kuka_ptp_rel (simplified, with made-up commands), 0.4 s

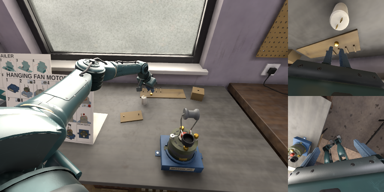R joints 108 65 -84 122 -71 105 -98, 351 -261 284, 1 0 -100, -37 -93 0, 110. L joints 84 36 -108 41 105 -46 -3, 689 386 54, 44 -5 -90, 10 99 0, 21. Torso joints 435. Base. Camera 101 48 527, 66 44 -61, 55 -83 0

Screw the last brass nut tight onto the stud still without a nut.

L: PTP_REL {A1 -3.75, A2 -2.03, A3 1.67, A4 -4.07, A5 0.60, A6 1.72, A7 -2.42}
